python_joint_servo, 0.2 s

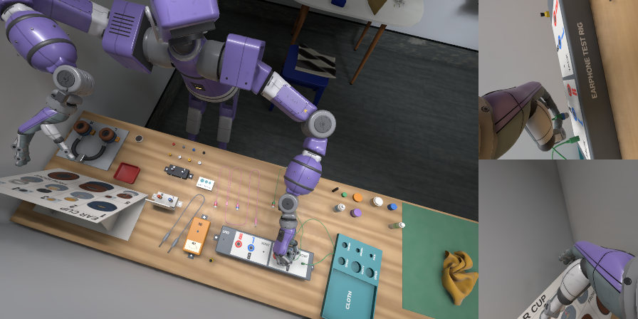R joints 4 133 32 135 -129 70 -13, 529 -230 387, 73 27 -63, 44 -89 12, 96, tips 15 -12 123, 21 106 124, 4 106 125, -13 107 122. L joints 64 73 -66 84 -22 -24 40, 586 541 81, 52 72 -46, -82 56 -5, 1, tips 18 -34 106, 19 -56 108, 7 -45 63, -10 -43 56. Torso joints 432. Base. Camera 615 303 961, -38 -6 -92, -27 96 5
right.servo_j([0.067, 2.326, 0.550, 2.358, -2.253, 1.220, -0.218])
right.gripper.move(0.096)
right.move_thumb(0.015, -0.012, 0.123)
right.move_index(0.021, 0.106, 0.124)
right.move_middle(0.004, 0.106, 0.125)
right.move_ring(-0.013, 0.107, 0.122)
left.servo_j([1.123, 1.277, -1.143, 1.465, -0.391, -0.414, 0.705])
left.gripper.move(0.001)
left.move_thumb(0.018, -0.034, 0.106)
left.move_index(0.019, -0.056, 0.108)
left.move_middle(0.007, -0.045, 0.063)
left.move_ring(-0.010, -0.043, 0.056)
torso.move(0.432)
base.move(0.000, 0.000, 0.000)

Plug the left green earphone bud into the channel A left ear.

left.servo_j([1.122, 1.275, -1.143, 1.461, -0.395, -0.410, 0.704])
left.gripper.move(0.000)
left.move_thumb(0.019, -0.043, 0.102)
left.move_index(0.020, -0.047, 0.103)
left.move_middle(0.007, -0.044, 0.063)
left.move_ring(-0.010, -0.042, 0.056)
